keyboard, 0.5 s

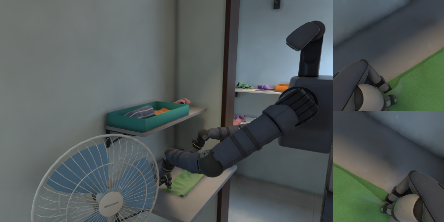R 130 634 1338, 5 95 -31, -86 19 47, 0, tips 16 43 125, 17 54 126, 6 45 63, -10 43 56, -22 42 51. L 7 634 1138, 30 95 8, 77 -19 -60, 0, tips 15 -40 125, 16 -52 126, 7 -45 63, -10 -43 56, -22 -42 51. Base. Camera 1419, 0 21 98, 100 0 0

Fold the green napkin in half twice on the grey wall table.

R> a4 f5 w3 l1 L> a3 f4 w2 k1
